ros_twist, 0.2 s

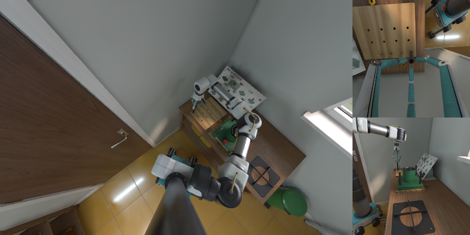R 555 63 160, 0 0 -100, -45 89 0, 29, tips 0 -21 199, 18 10 199, -18 10 199. Base. Camera 35 18 1137, 34 15 -93, 39 -92 0

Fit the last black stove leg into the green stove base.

twist: {linear: {x: -0.004, y: -0.004, z: -0.079}, angular: {x: 0.00, y: 0.00, z: 0.00}}
gripper: {position: 0.028}
thumb: {thumb_x: 0.000, thumb_y: 0.000, thumb_z: 0.000}
index: {index_x: 0.000, index_y: 0.000, index_z: 0.000}
middle: {middle_x: 0.000, middle_y: 0.000, middle_z: 0.000}
cmd_vel: {linear: {x: 0.000, y: 0.000}, angular: {z: 0.00}}
